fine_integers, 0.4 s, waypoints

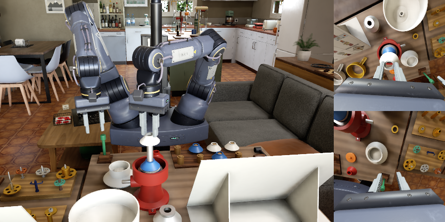R 362 -261 203, 0 0 -100, 27 -96 0, 40. L 518 -74 252, 0 0 -100, -46 -89 0, 27. Base. Camera 1280 -121 614, -93 12 -36, 13 99 0
36210,-26058,20282,-31103,-4271,59,4045,51758,-7424,25241,30530,-7378,-70,2666,0,0,0

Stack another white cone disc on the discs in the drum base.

36224,-26060,20275,-31109,-4274,53,4045,51709,-7440,22511,30512,-7369,2,2389,16,8,0
